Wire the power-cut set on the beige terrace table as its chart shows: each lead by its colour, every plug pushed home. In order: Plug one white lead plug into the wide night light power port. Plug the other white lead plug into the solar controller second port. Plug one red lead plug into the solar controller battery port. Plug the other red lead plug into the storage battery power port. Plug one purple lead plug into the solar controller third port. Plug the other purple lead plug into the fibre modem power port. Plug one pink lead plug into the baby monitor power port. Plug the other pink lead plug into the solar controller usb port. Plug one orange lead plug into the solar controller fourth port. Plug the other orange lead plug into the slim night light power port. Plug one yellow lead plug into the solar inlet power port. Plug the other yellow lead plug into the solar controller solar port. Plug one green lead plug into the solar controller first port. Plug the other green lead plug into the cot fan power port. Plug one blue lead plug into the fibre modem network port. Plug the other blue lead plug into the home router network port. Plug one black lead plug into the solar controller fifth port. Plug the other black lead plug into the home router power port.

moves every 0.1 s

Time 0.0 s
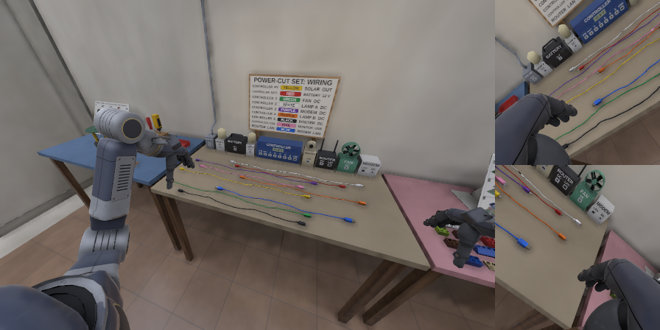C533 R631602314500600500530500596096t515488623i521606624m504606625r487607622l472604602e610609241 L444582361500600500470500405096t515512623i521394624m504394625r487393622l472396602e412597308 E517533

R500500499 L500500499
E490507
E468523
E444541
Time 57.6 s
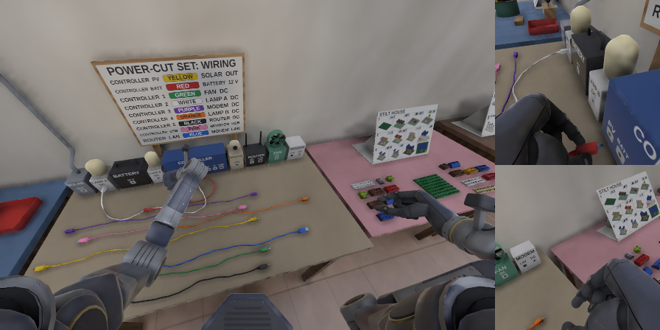C546 R595602311444569545563500578009t515529624i515564626m506543574r490540566l478539559e570632251 L417650375484583554596500527002t516466624i516442626m506455563r490457557l478458551e431622281 E500546

L502516508500498500500
L503512506
L504508505
L502504502
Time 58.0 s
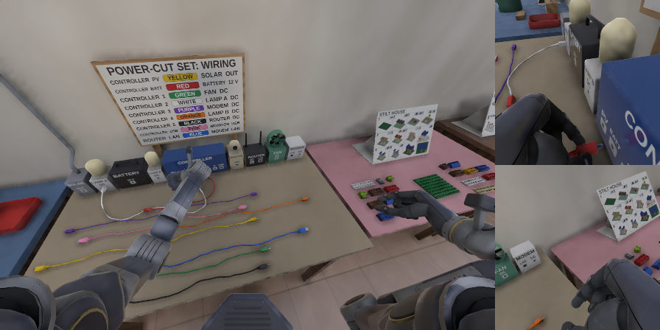C546 R595602311444569545563500578009t515529624i515564626m506543574r490540566l478539559e570632251 L418656378483583554596501529002t516466624i516442625m506455564r490457556l478458551e433621284 E500546

hold
hold
L500499499
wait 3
L501499500
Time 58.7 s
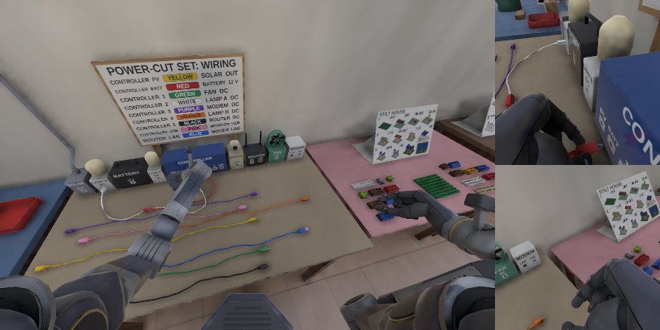C546 R595602311444569545563500578009t515529624i515564626m506543574r490540566l478539559e570632251 L418656379483583554596500529002t516466624i516442625m506455564r490457556l478458551e433621284 E500546

hold
L500500499
hold
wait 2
L499500502
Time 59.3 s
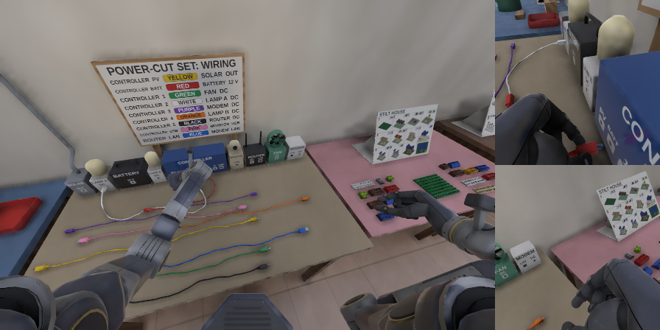C546 R595602311444569545563500578009t515529624i515564626m506543574r490540566l478539559e570632251 L418656379483583554596500529002t516466624i516442625m506455564r490457556l478458551e433621284 E500546

L498500504501499500500
L498499505
L499499504
L499500504
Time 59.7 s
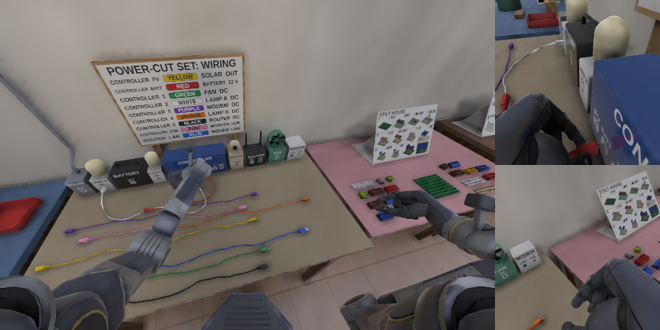C546 R595602311444569545563500578009t515529624i515564626m506543574r490540566l478539559e570632251 L418656381483582554595500530002t516466624i516442625m506455564r490457556l478458551e434619286 E500546

L499500503
L499499502
Lt501492498i501508498
Lt502490497i502510497
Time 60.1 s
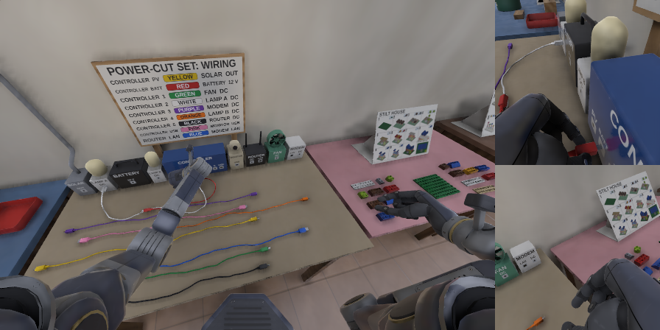C546 R595602311444569545563500578009t515529624i515564626m506543574r490540566l478539559e570632251 L418656382483582554595500530002t515465624i516442626m506455564r490457556l478458551e434619287 E500546

Lt502488496i502512496m500500499
Lt503485495i503516494
L500500501500498500500t504477491i504524489
L500500503500496500500t504475490i505526488
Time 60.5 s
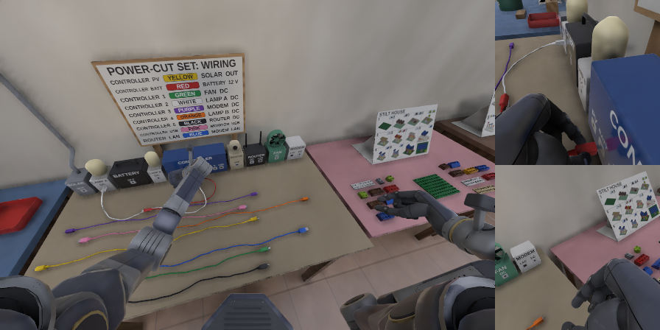C546 R595602311444569545563500578009t515529624i515564626m506543574r490540566l478539559e570632251 L418656382482582554595500532001t515464624i517442626m506455563r490457556l478458551e434618288 E500546

L500500505500495500500
L500500506501495500500
L500500507501495500500t506475490i505526488
L500500508500495500500
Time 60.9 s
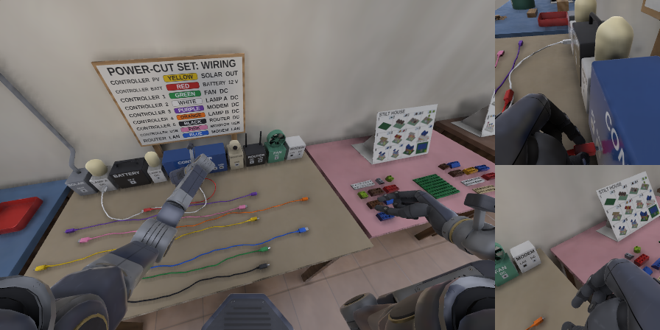C545 R595602311444569545563500578009t515529624i515564626m506543574r490540566l478539559e570632251 L418657384477583552592500539000t513464624i516442625m506455563r490457556l478458551e436615292 E500546

L500500508500496500500
L500500507501497500500
L500500505501498500500
hold
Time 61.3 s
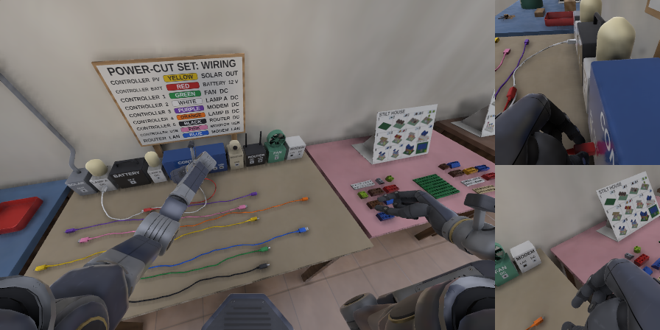C545 R595602311444569545563500578009t515529624i515564626m506543574r490540566l478539559e570632251 L418656385475583551590500544000t513463624i516442626m506455563r490457556l478458551e438612296 E500546

hold
L498500502501505500500t508477490
L498500499501509500500
L498500497500510500500
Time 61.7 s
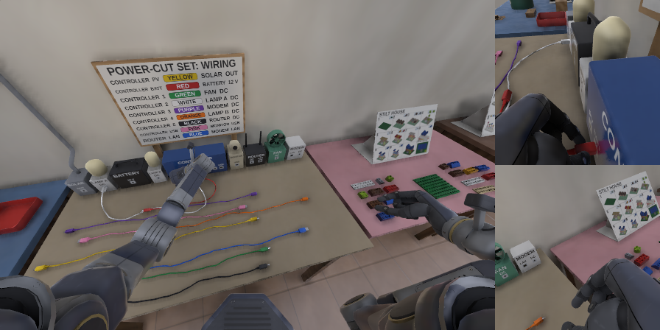C546 R595602311444569545563500578009t515529624i515564626m506543574r490540566l478539559e570632251 L417656384479582553593500536000t515463624i516442626m506455563r490457556l478458551e436615292 E500546

L498500495500509500500
hold
Lt504483494i503520492r500499499l500500499
Lt504480493i504521491
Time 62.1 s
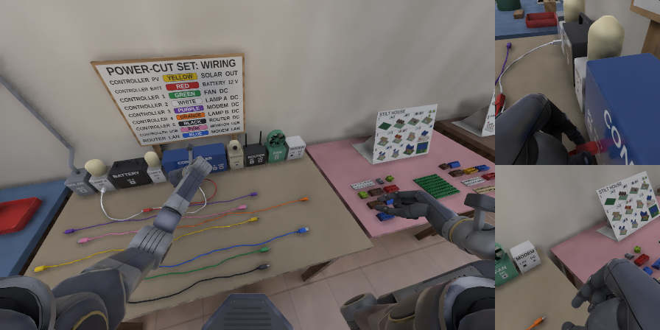C546 R595602311444569545563500578009t515529624i515564626m506543574r490540566l478539559e570632251 L417657383483582554595500530001t517465624i516443626m506455563r490457556l478458551e434618288 E500546

Lt503483493i503519492
Lt503480492i504521491
Lt504477490i505523489
R500500499 L500499498500500500500t503481493i504519492
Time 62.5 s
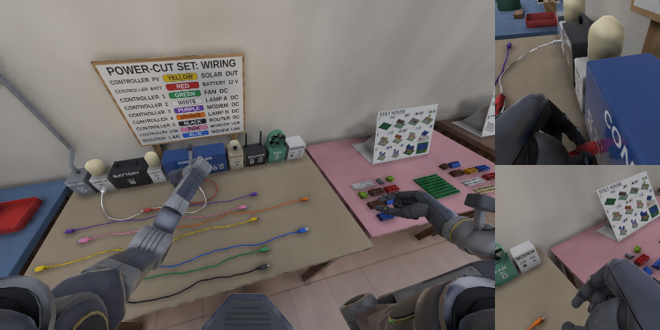C546 R595602311444569545563500578009t515529624i515564626m506543574r490540566l478539559e570632250 L417657383483582554595500530001t517465624i516443625m506455563r490456555l478458550e434618288 E500546

R502504499 Lt501494498i501506498
R503508499 L500497497t500501500i499499500
R505510500499500499500 L501488493t499502500i497498500
R506511501 L501477486t499503500i498497500
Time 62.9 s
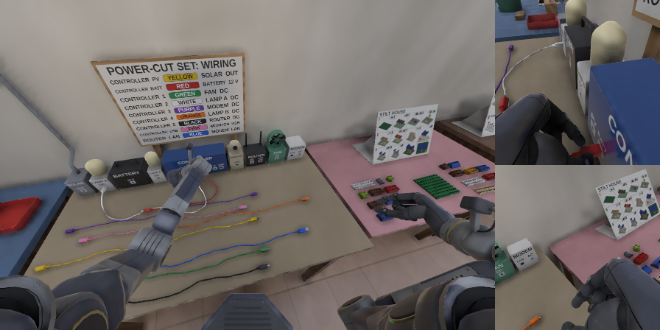C546 R597605312444570544563501578009t515529624i515564626m506543574r490540566l478539559e569632250 L418653381483582554595500530004t517467624i516441626m506455563r490456555l478458550e434618287 E500546

R507513501499499499500 L499467477501502500500t500504500i499496500e490509484
R507515501499499498500 L497462471501504500500t499503500i499495500m500501505r500502504l501502502e488512478
R508516501 L495462466501508500500t499502500m500501504l501502505e490516470
R509518501499500498500 L494463463502513501500m500501508r500502507l501503505e492518463
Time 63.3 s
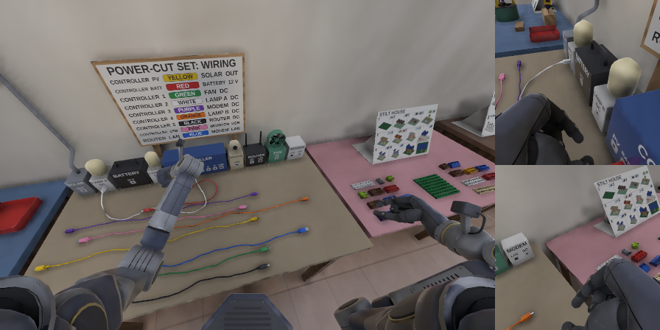C546 R600612313445572543562500578009t515529624i515564626m506543574r490540566l478539559e566633249 L416637369488581557598500521009t516470624i515436626m506456566r490458559l479460553e430624278 E500546

R510518501498500497500 L493465461502516501500t499500500m500500505r500501503l500501506
R510518502498499497500 L492467461503518500500t499500500r500500502
R510519502498499497500 L491470462503518500500m500500502r500500502
R510519502 L491472463503518500500m500500502l501500502
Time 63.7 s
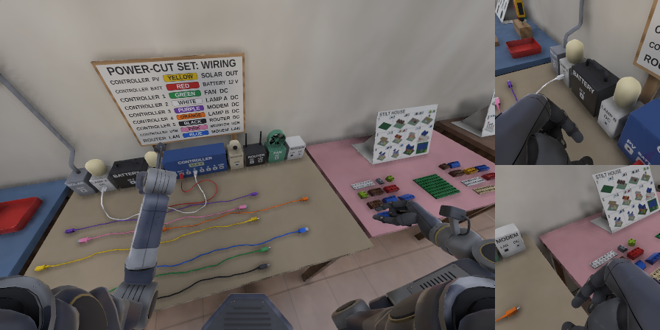C546 R605621314448575540561500579009t515529624i515564626m506543574r490540566l478539559e564634248 L414623352504579561600500495009t515470624i515436626m507456571r490459563l478461558e430631260 E500546

R510519502499500498500 L491474465503518500500m500500502r500500502
R510519502498499497500 L491476466503518500500m500500502r500500502
R509518502498499497500 L491478467503518500500m500500502
R509517502498500497500 L491480468503518499500r500500502
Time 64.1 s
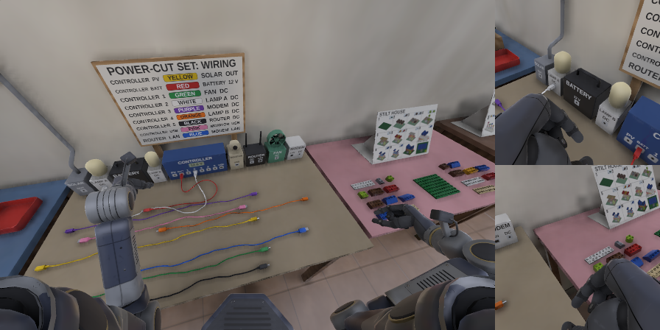C546 R609629315450578537560500580009t515529624i515564626m506543574r490540566l478539559e563634248 L410613338521576562595500468009t515470624i515436626m507457574r490459565l479461559e435634248 E500546

R507516501498500497500 L491481468502518499500r500501501
R506515501499499497500 L491482469502518499500
R506513501499499498500 L492483471503518498500
R505512501 L493485472503519498500
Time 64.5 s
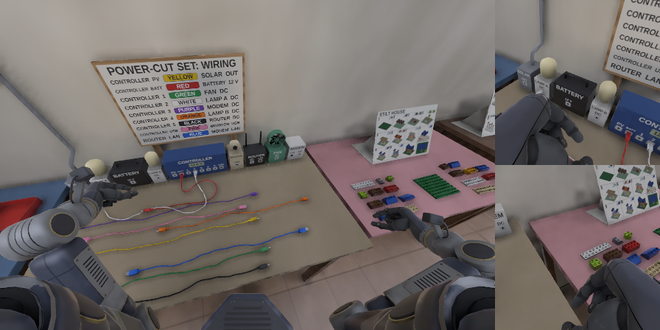C546 R612635316452580535559500581009t515529624i515564626m506543574r490540566l478539559e563634247 L407605324539573557583500444009t515470624i515436626m507456574r490460566l479461559e435634246 E500546

R504510501499500498500 L493487474502519498500
R503509500 L493489476502517498500e478495498
R501509500499500499500 L494493481502515498500
R501508500 L495496485501512499500
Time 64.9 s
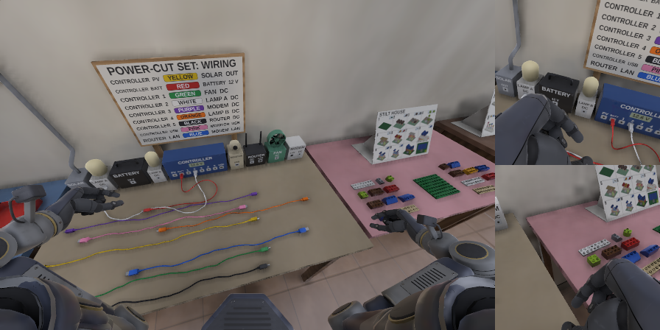C546 R613640316453582534559500581009t515529624i515564626m506543574r490540566l478539559e562634247 L405601315553570548567500426009t515470624i515436626m507456574r490460566l479461559e427632246 E500546

R501507500 L497500490501509499500
R501506500 L498503493501506499500
L499503496
R500501499
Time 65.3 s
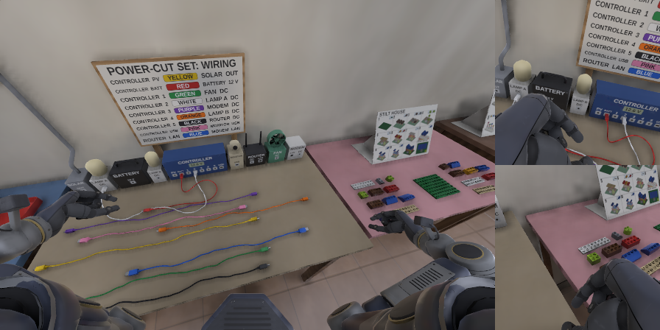C546 R614642316453582534559500581009t515529624i515564626m506543574r490540566l478539559e561634247 L404602312557569544562500421009t515470624i515436626m507456574r490460566l479461559e426632245 E500546

hold
hold
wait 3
L500501500
hold
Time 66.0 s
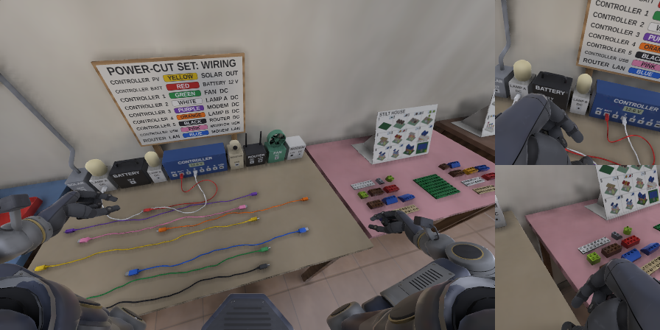C546 R614642316453582534559500581009t515529624i515564626m506543574r490540566l478539559e561634247 L404602312556570544562500421009t515470624i515436626m507456574r490460566l479461559e426632245 E500546

hold
hold
B500502502
B500507506
B500516513
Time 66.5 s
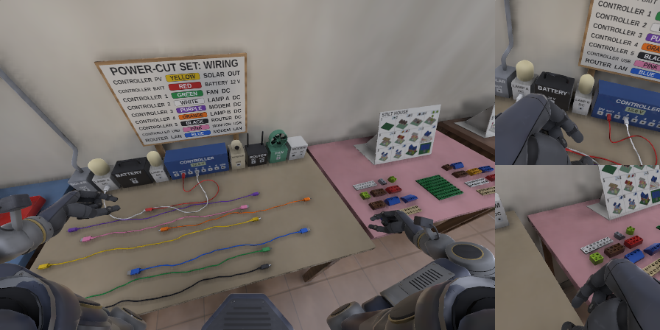C546 R613642316453582534559500581009t515529624i515564626m506543574r490540566l478539559e561634246 L404602312556570544562500421009t515470624i515436626m507456574r490460566l479461559e426632245 E500546

B500524520
B500532527
R498498499500500499500 B500539533
B500546539
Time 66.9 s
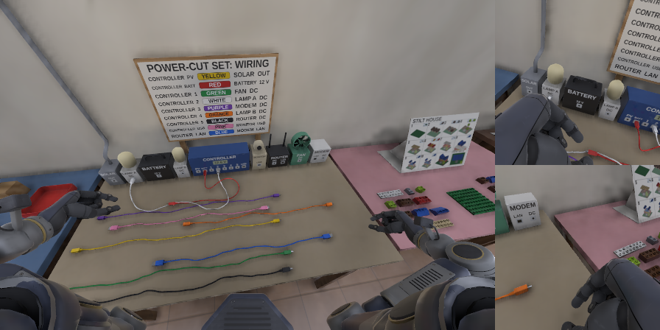C546 R613642316454582534559500581009t515529624i515564626m506543574r490540566l478539559e564634246 L404602312556570544562500421009t515470624i515436626m507456574r490460566l479461559e428632246 E500546

B500552544
B499557549
B499562553
B499565556
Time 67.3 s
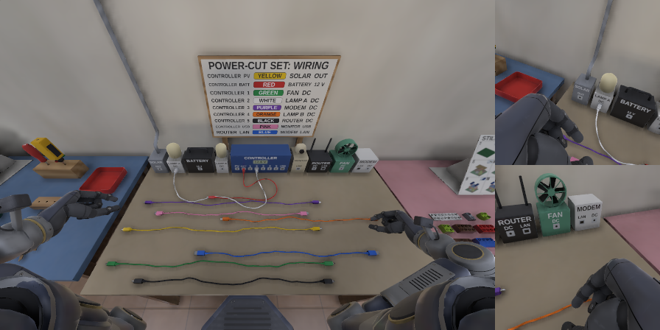C546 R614642316454582534559500581009t515529624i515564626m506543574r490540566l478539559e565634245 L404602312556570544562500421009t515470624i515436626m507456574r490460566l479461559e430632246 E500546

B498568558
B498570559
B498571560
B498570560
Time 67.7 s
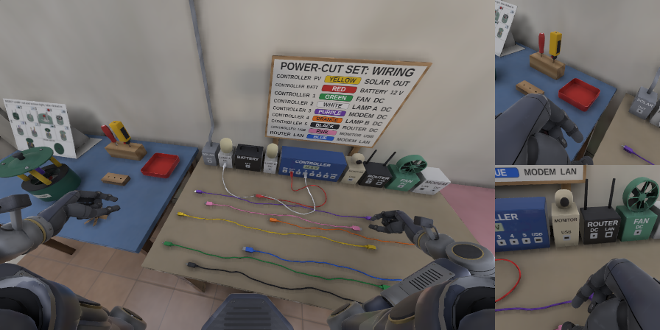C546 R614642316454582534559500581009t515529624i515564626m506543574r490540566l478539559e566634245 L404602312557570544562500421009t515470624i515436626m507456574r490460566l479461559e431632246 E500546

B498568559
B498566557
B499564554
B499560551
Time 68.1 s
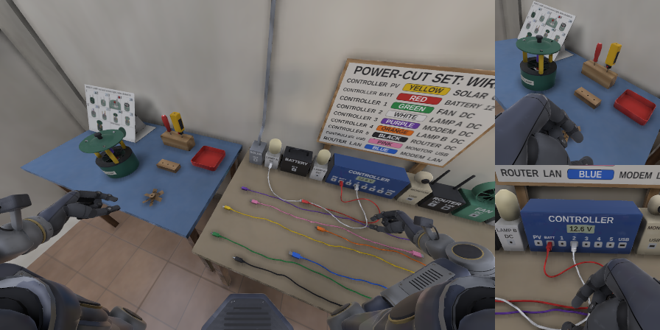C546 R614642316454582534559500581009t515529624i515564626m506543574r490540566l478539559e565634245 L404602312557569544562500421009t515470624i515436626m507456574r490460566l479461559e430632246 E500546

B499554547
B499548542
R502501499 B500542536
B500536530
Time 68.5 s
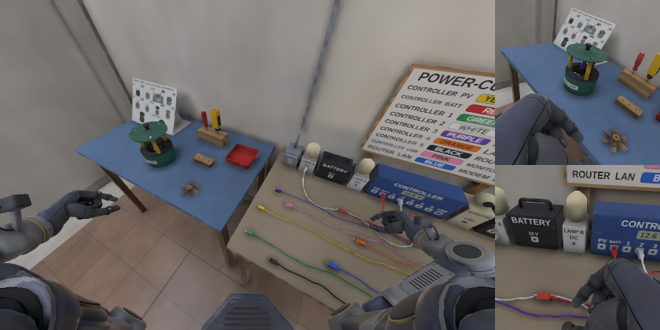C546 R614642316454582534559500581009t515529624i515564626m506543574r490540566l478539559e564634246 L404602312557569544562500421009t515470624i515436626m507456574r490460566l479461559e429632246 E500546

B500528523
B501520517
B501511510
hold
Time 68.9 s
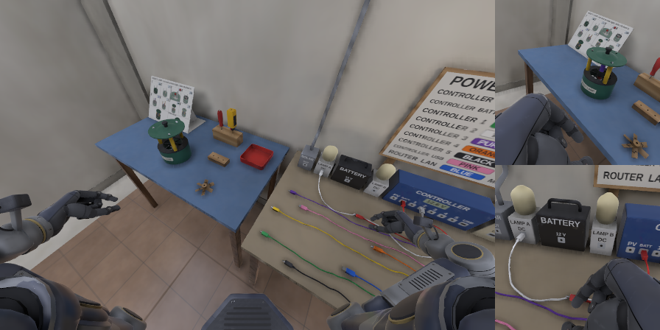C546 R614642316454582534559500581009t515529624i515564626m506543574r490540566l478539559e562634246 L405602312557569544562500421009t515470624i515436626m507456574r490460566l479461559e427632245 E500546

hold
hold
hold
hold
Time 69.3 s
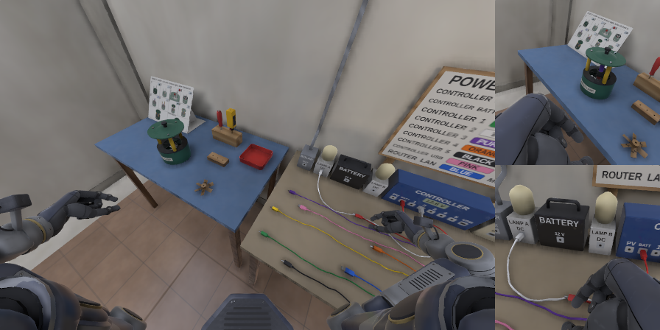C546 R614642316454582534559500581009t515529624i515564626m506543574r490540566l478539559e561634247 L404602312557570544562500421009t515470624i515436626m507456574r490460566l479461559e426632245 E500546

R508503505
R519506510500499500500
R526507513500498500500
R528508515500498500500
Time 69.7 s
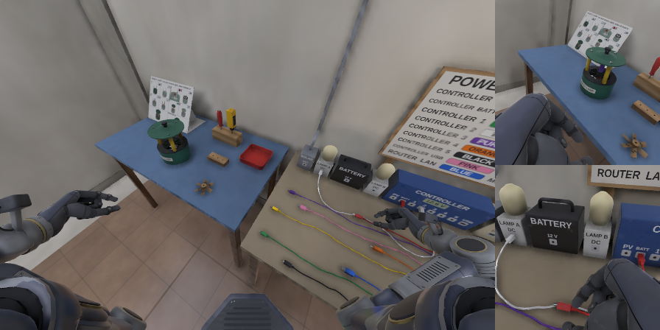C546 R622644321453582533557500582009t515529624i515564626m506543574r490540566l478539559e567633250 L404602312557570544562500421009t515470624i515436626m507456574r490460566l479461559e426632245 E500546

R524509514
R519510511500499500500
R512512506
R507512503
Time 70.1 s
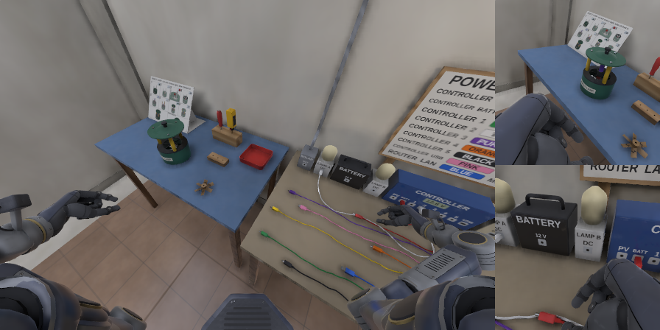C546 R629649325452582532556501583009t515529624i515564626m506543574r490540566l478539559e575630253 L404602312557570544562500421009t515470624i515436626m507456574r490460566l479461559e426632245 E500546

R502507501500500499500
hold
hold
R500500499
R499501500t499504500i500496500
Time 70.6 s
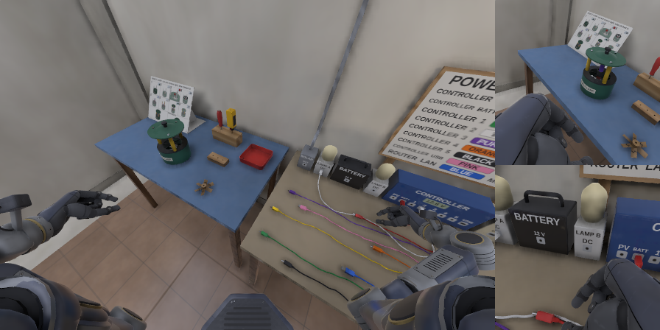C546 R630651325453582532556500583009t515529624i515564626m506543574r490540566l478539559e575630253 L404602312556570544562500421009t515470624i515436626m507456574r490460566l479461559e426632245 E500546

R494504505t500507498i501493498m500500499
R487509511t500503500i500497500m500500501
R483513515t501507498i501493498m500500499
R482515516t501513496i502487496m500500497r500500497l501500498
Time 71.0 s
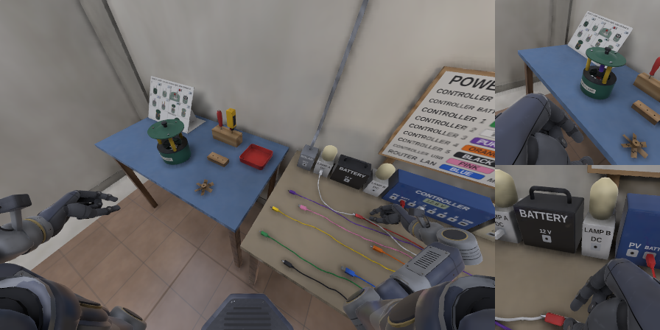C546 R625654329453582532556500583001t515535624i516559625m506543574r490540566l478539559e572631253 L404602312556570544562500421009t515470624i515436626m507456574r490460566l479461559e426632245 E500546

R486516512t500501500i500499500m500501500r500499500l501500500
R492515507t500504499i500496499m500500499r500500499l501500499
R497513503t500494502i499507502m500500502r500500502l500500501
R499510502t500495502
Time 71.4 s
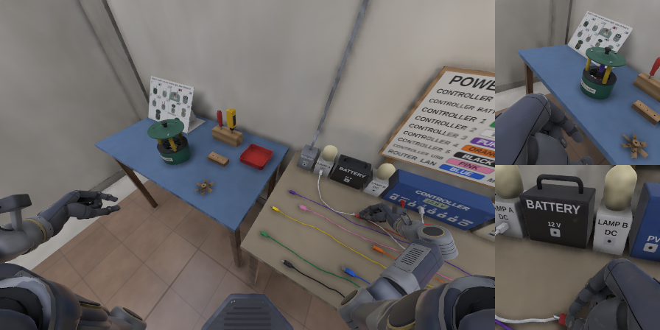C546 R621661333452582532556500583000t516539623i517553624m506544573r490540565l479539558e569632253 L404602312556570544562500421009t515470624i515436626m507456574r490460566l479461559e426632245 E500546

R501506504t499494502
R504503507t499496501
R506502509t498498500
R506503510
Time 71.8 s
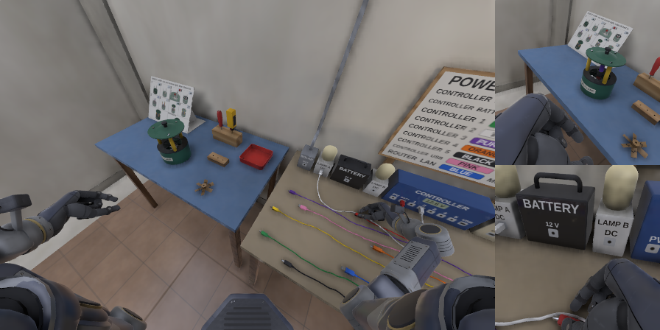C546 R623661336453582532556500583003t517533624i516559625m506544574r490540566l479539559e571631255 L404602312557569544562500421009t515470624i515436626m507456574r490460566l479461559e426632245 E500546

R503506506t497499500
R500508502t496502500
R499508500500500500500t495503500
R498508499t494504499
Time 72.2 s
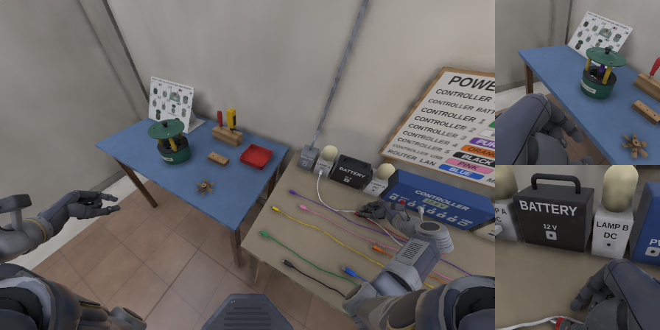C545 R624662338452582532556500583006t518531625i516559625m506544574r490540566l479539559e573631256 L404602313557569545562500421009t515470624i515436626m507456574r490460566l479461559e426632246 E500546

Rt493504499
Rt493504499
Rt492504499
Rt491504499
Rt491505499
Rt490505499
R499508500500501500500t490505498
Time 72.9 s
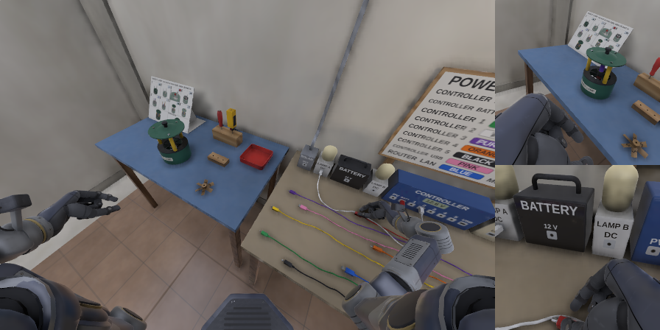C545 R624661338452582532556500583004t517533625i516559625m506544574r490540566l479539559e573631256 L404602313557569545562500421009t515470624i515436626m507456574r490460566l479461559e427632246 E500546

R496508496500505500500t490505498
R494508493500508499500t490505498
R495508494500506499500t490503498
Rt489500499
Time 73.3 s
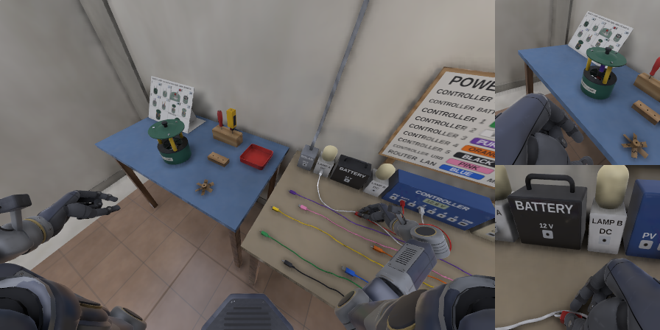C545 R623662336455582537563499578000t516540623i516559625m506544574r490540566l479539559e568632253 L404602313557569545562500421009t515470624i515436626m507456574r490460566l479461559e427632245 E500546

Rt489497500
Rt489495501
Rt494494501i500497500
Rt497494501
Rt498494501i500496500
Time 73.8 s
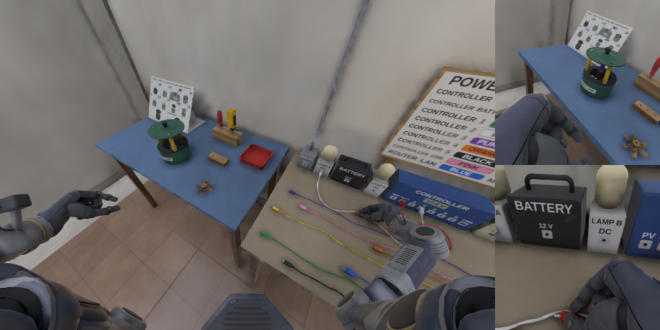C546 R623662336456582537563499578000t517539623i516557625m506544574r490540566l479539559e568633252 L404602312557569544562500421009t515470624i515436626m507456574r490460566l479461559e426632245 E500546

Rt498495502i501496501
Rt497498501i500498499
Rt497504499i501492496m500500498r500500498l500500499
Rt498510496i502487493m500500497r500500497l501500497
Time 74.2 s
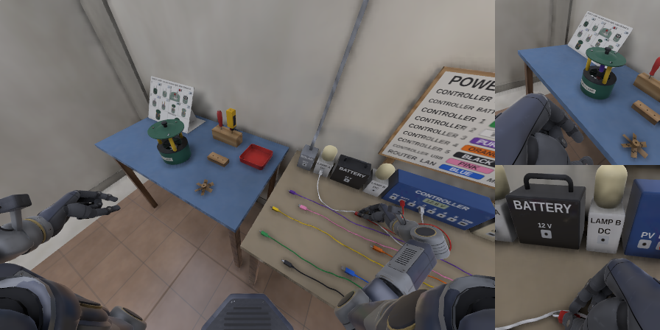C546 R623662336456582537563499578000t519539623i516555625m506544573r490540565l478539559e568633253 L404602312557569544562500421009t515470624i515436626m507456574r490460566l479461559e426632245 E500546

Rt498511496i503486494m500500497
Rm500500497r500500497
Ri502489496m500500497r500500497l501500498
Rm500500497l500500498
Rm500500497r500500497l500500498
Rm500500497l500500498
